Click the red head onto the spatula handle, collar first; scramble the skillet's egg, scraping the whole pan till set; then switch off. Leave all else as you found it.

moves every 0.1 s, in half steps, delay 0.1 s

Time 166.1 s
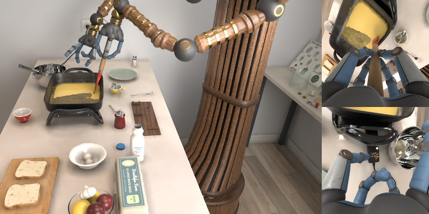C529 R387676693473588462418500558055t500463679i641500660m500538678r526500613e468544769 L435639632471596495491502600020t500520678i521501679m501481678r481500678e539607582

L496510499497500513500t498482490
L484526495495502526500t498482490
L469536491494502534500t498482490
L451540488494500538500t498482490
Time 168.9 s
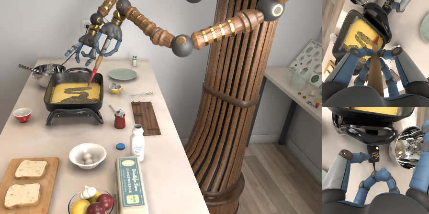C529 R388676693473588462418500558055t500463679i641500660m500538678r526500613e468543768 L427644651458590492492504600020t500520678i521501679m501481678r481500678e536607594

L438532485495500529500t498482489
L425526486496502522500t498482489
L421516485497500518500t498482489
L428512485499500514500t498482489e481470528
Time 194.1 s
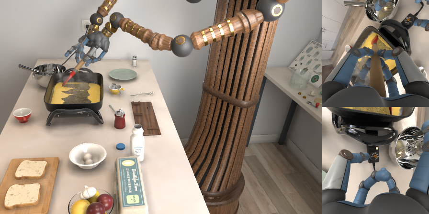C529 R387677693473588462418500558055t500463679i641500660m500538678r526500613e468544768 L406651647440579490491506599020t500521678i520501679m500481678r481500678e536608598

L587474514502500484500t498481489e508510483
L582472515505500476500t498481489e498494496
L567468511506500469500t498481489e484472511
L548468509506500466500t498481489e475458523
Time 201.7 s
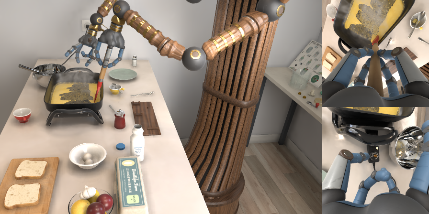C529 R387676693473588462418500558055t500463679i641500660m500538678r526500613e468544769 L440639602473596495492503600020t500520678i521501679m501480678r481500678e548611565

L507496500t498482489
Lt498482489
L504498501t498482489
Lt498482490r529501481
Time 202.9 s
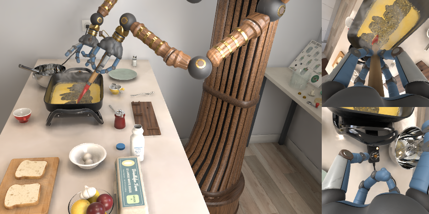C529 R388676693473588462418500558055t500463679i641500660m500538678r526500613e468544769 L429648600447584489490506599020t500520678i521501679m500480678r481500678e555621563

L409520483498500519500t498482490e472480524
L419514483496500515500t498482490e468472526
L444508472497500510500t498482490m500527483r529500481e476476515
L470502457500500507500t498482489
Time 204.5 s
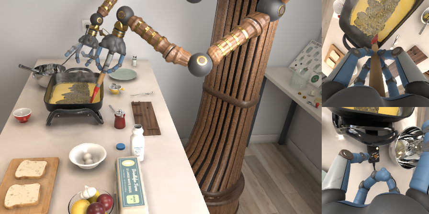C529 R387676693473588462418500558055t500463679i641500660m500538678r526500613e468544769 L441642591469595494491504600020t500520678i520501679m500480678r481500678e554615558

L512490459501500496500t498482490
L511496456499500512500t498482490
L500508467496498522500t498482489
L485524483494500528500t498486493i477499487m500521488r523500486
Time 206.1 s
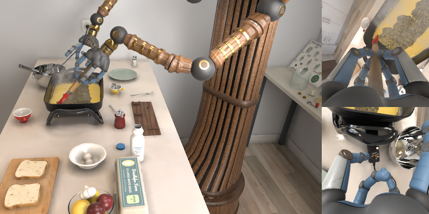C529 R387676693473588462418500558055t500463679i641500660m500538678r526500613e468544769 L416652577438578488489507599020t500520678i520501679m501480678r481500678e558620559

L579482515503500487500t498482490e522512484
L589478518502500484500t498482490e518506483
L582470515504500475500t498482490e500488487
L567468514507500468500t498482489e475466493
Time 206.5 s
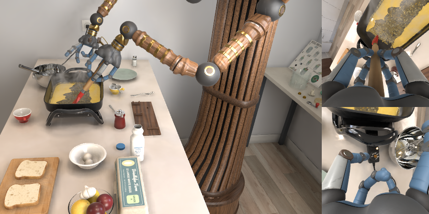C529 R388676693473588462418500558055t500463679i641500660m500538678r526500613e468544769 L433648580446583489489506599020t500520678i520501679m501481678r481500678e564624555

L548470509507500465500t498482489i471499482
L532472507506500466500t498482489
L517474521506500469500t498482490
L505476536505500474500t498482490
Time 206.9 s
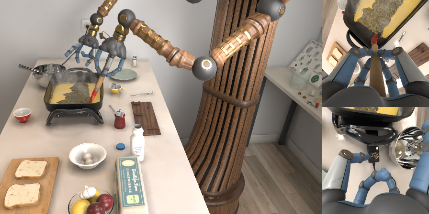C529 R387676693473588462418500558055t500463679i641500660m500538678r526500613e468544769 L442643582466594493491504599020t500520678i520501679m500481678r481500678e558617554

L502482547t498482490
L502486547499500502500t498482490
L502492530t498482490
L504494508500500503500t498484491i474500484m500524485r527500483
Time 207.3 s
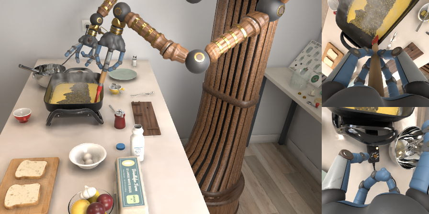C529 R387676693473588462418500558055t500463679i641500660m500538678r526500613e468544769 L442640592473596494491504600020t500520678i520501679m500480678r481500678e551612559

L504496498t498482490i471500482m500527483r529500481
Lt498482489r530500480
Lt498482489
Lt498482489r529500481
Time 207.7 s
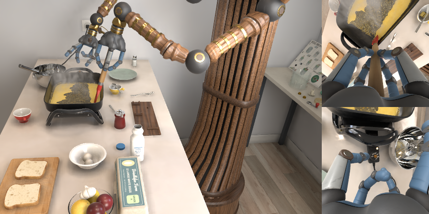C529 R387676693473588462418500558055t500463679i641500660m500538678r526500613e468544769 L442639592472596494491503600020t500520678i521501679m500481678r481500678e551612560

L503496502t498482489
L503496502t498482490
Lt498482490
L504498501t498482490
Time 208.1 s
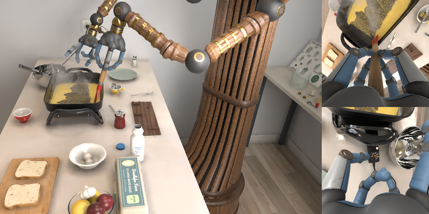C529 R387676693473588462418500558055t500463679i641500660m500538678r526500613e468544769 L442639593472596494491504600020t500520678i521501679m500480678r481500678e551612560

Lt498482489
Lt498482489
L500504500500500507500t498482489
L491520495497502520500t498482490
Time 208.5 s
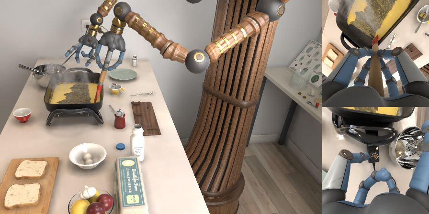C529 R387676693473588462418500558055t500463679i641500660m500538678r526500613e468544769 L442639593472596494491503600020t500520678i521501679m500480678r481500678e551612560

L476532492494502531500t498482490e536540490
L456536489494502538500t498482489e535540494
L438540485493500535500t498482489e521532506
L419536483495500529500t498482489e497510518
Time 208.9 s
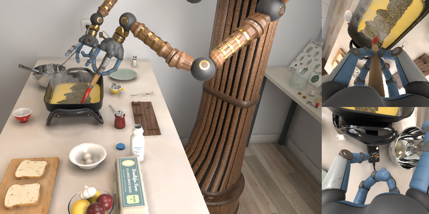C529 R388676693473588462418500558055t500463679i641500660m500538678r526500613e468544769 L433647591451587491491505599020t500520678i520501679m500481678r481500678e558620558

L408526482496500522500t498482489e477488523
L412516483497500518500t498482489e466476524
L428510492497500513500t498482489
L446504514t498482489
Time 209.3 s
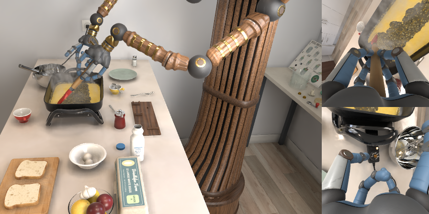C529 R387677693473588462418500558055t500463679i641500660m500538678r526500613e468544769 L413652587439578488490507599020t500520678i520501679m500480678r481500678e555619562

L472500534499502504500t498482489
L500494546499502502500t498482490
L529492545501500498500t498482489
L558488532502500494500t498482490m500526484r529500481e512512494
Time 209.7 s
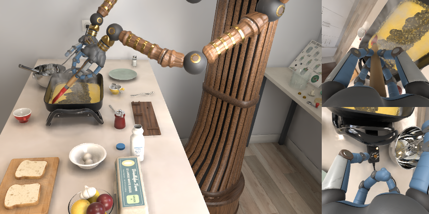C529 R387676693473588462418500558055t500463679i641500660m500538678r526500613e468544769 L408652595437577488490507599020t500521678i520501679m500481678r481500678e550617568

L581484519503500490500t498482490e520514480
L595480515505500484500t498482490e520514480
L593474516504500478500t498482489i472499482e507502488
L583466516504500468500t498482489
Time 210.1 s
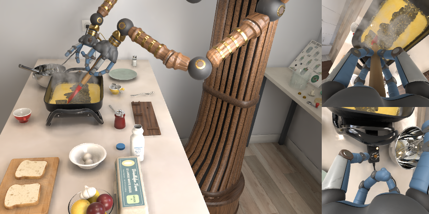C529 R388676693473588462418500558055t500463679i641500660m500538678r526500613e468544769 L426649599444582490491506599020t500521678i520501679m500481678r481500678e556622564

L566462513506500462500t498482489
L544464509508500460500t497482490
L524468511506500462500t497482490
L505476524506500466500t497482490
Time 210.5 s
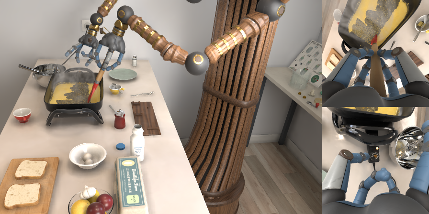C529 R387676693473588462418500558055t500463679i641500660m500538678r526500613e468544769 L439642602467594494492504600020t500521678i520501679m500481678r481500678e551616564

L495482539505500481500t497482490i472500483
L497488546500500500500t497482489
L499500537497500518500t497482489e505514506
L492516517494500531500t497483490i473500484m500524485r528500482e526536489
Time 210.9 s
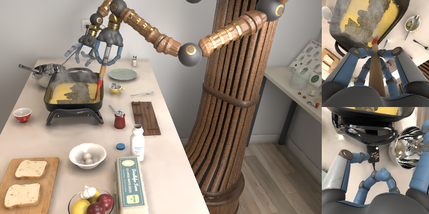C529 R387676693473588462418500558055t500463679i641500660m500538678r526500613e468544769 L438640611475597495492503600020t500521678i520501679m500481678r481500678e544608570

L477530497493500535500t497483490m500525485r529500481
L456538489494500538500t497482490i472500483m500526484r530500480
L435540486495500536500t497482490
L419534483495500529500t497482489i472500482
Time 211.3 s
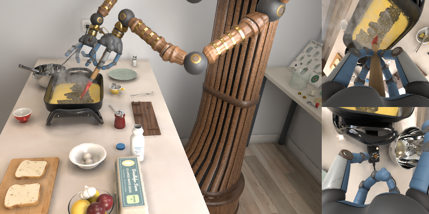C529 R388676693473588462418500558055t500463679i641500660m500538678r526500613e468543769 L429647610451587491491505599020t500521678i520501679m500481678r481500678e550617568

L411526482496502522500t497482489e480484520
L413516481497502518500t497482489e469470521
L427510490499500512500t497482490i472500483r529500481
L447504513500500507500t497482490
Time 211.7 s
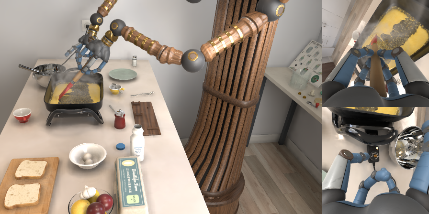C529 R387676693473588462418500558055t500463679i641500660m500538678r526500613e468544769 L409652607439578489490507599020t500521678i520501679m500481678r481500678e548616572

L472500534t497482489
L499494544t497482489
L529492545501500498500t497482489
L558488532502500494500t497482489e510514493
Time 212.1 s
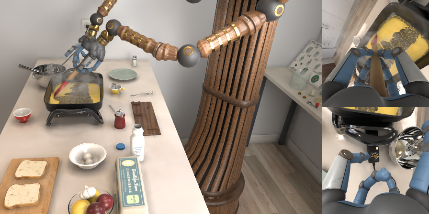C529 R387676693473588462418500558055t500463679i641500660m500538678r526500613e468543769 L404652614438577488490507599020t500521678i520501679m500481678r481500678e543613579

L581482517503500490500t497482489e517516478
L596478513502500484500t497482489e519516479
L596474516503500477500t497482489e509504489
L582466515506500469500t497482489e487480500
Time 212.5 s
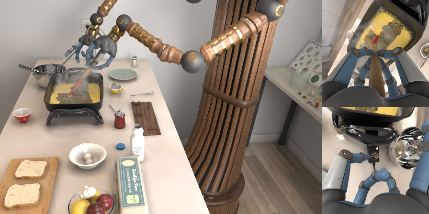C529 R388676693473588462418500558055t500463679i641500660m500538678r526500613e468543769 L423649619444582490491506599020t500521678i520501679m500481678r481500678e548618574

L563464513506500462500t497482489m501526484e469458511
L544464509506500459500t497482489e457444520
L526468512506500462500t497482489r530500480e453438532
L506476525507500468500t497482489e450436545
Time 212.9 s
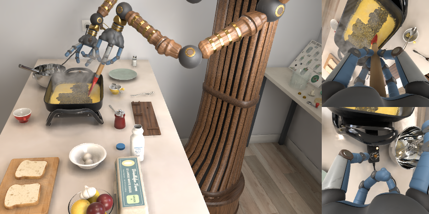C529 R387676693473588462418500558055t500463679i641500660m500538678r526500613e468544769 L435642622467594494492504600020t500520678i520501679m500481678r481500678e544613575

L494484538505500481500t497482489
L497488546500500500500t497482489
L505492539497500513500t497482489
L505494519t497482489
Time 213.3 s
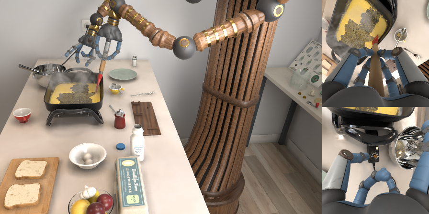C529 R387676693473588462418500558055t500463679i641500660m500538678r526500613e468544769 L434640630475597495492503600020t500521678i521501679m501481678r481500678e537605583

Lt497482489
Lt497482489
Lt497482489
Lt497482489
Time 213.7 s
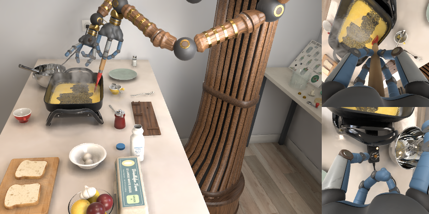C529 R388676693473588462418500558055t500463679i641500660m500538678r526500613e468543769 L434639631473596495492503600020t500520678i521501679m501481678r481500678e538606583

Lt497482489
Lt497482489m500526484
L500506497498500509500t497482489
L488522496496500525500t497482489
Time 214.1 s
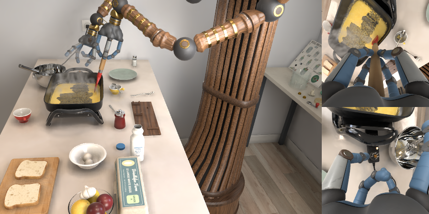C529 R387676693473588462418500558055t500463679i641500660m500538678r526500613e468544769 L434640632472596495492503600020t500520678i521501679m501481678r481500678e538606583

L472534494494502534500t497482489
L455538490494502538500t497482489
L434538487493500535500t497482489r529500481e512520501
L415532483495500526500t497482489e492492514
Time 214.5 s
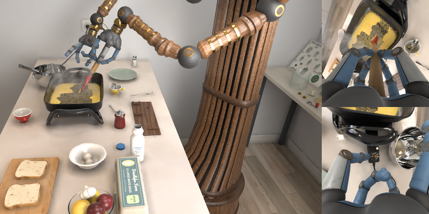C529 R388676693473588462418500558055t500463679i641500660m500538678r526500613e468544769 L425647630450586491492505600020t500520678i521501679m501481678r481500678e544615580

L409522481497500520500t497482489e481478525
L415516483498500516500t497482489r530500480e473470532
L432510496499500512500t497482489
L451504518500500507500t497482489
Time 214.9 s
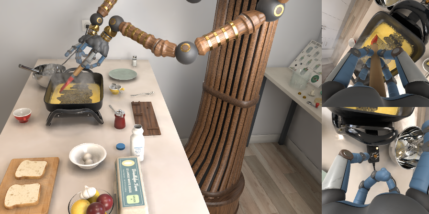C529 R387676693473588462418500558055t500463679i641500660m500538678r526500613e468544769 L405652626439578489490507599020t500520678i521501679m501481678r481500678e541611584

L478498536t497482489
L506494548500502500500t497482490r529500481
L536492542501502496500t497482490
L564488529502500494500t497482489e510516490
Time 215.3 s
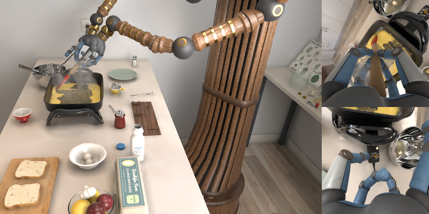C529 R387676693473588462418500558055t500463679i641500660m500538678r526500613e468543769 L401652634438577489491507599020t500521678i521501679m501481678r481500678e537608592

L585482517503500490500t497484491i474500485m500523487r527500483e515520477
L597478514503500482500t497482489i472500482m500525484r529500480e513516480
L593472516505500474500t497482489r530500480e502500491
L581466517506500466500t497482489e485478506
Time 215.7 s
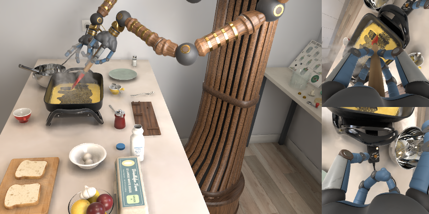C529 R388676693473588462418500558055t500463679i641500660m500538678r526500613e468543769 L420649639445583491492505599020t500521678i521501679m501481678r481500678e541614586

L560462511506500462500t497482489r529500481e471456518
L541464509508500460500t497482489
L523472515507500465500t497482490
L505482529504500475500t497482490
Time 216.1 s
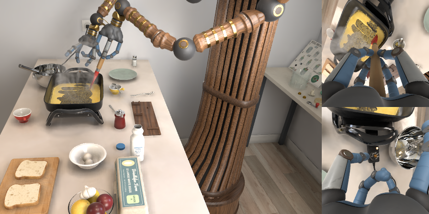C529 R387676693473588462418500558055t500463679i641500660m500538678r526500613e468544769 L432642642468595495493503600020t500520678i521501679m501481678r481500678e538608588

L496488542502500491500t497482490
L495490546498500509500t497482489m500525485
L491504531495500519500t497481489
L484520511495500526500t497482489
